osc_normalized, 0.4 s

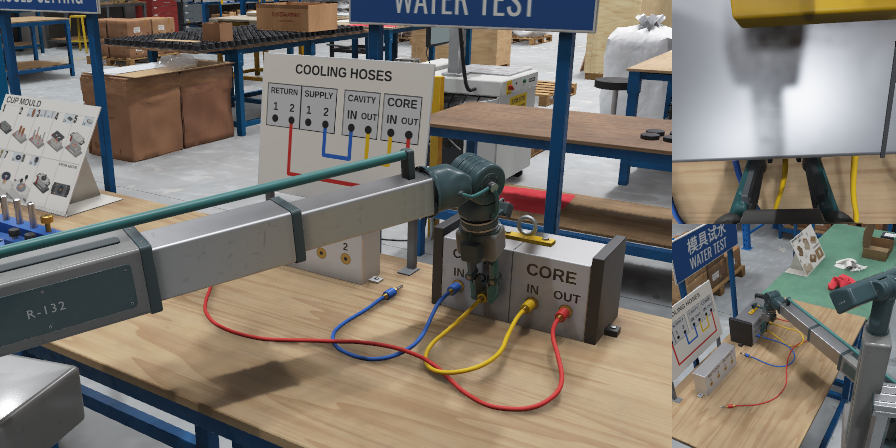R 650 691 61, 7 24 -97, 96 -28 0, 18. Base. Camera 812 -578 610, -31 90 -32, 95 32 -1

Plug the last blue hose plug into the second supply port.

[0.002, -0.007, 0.025, 0.000, 0.000, 0.000, 0.34, 0.000, 0.000, 0.000]
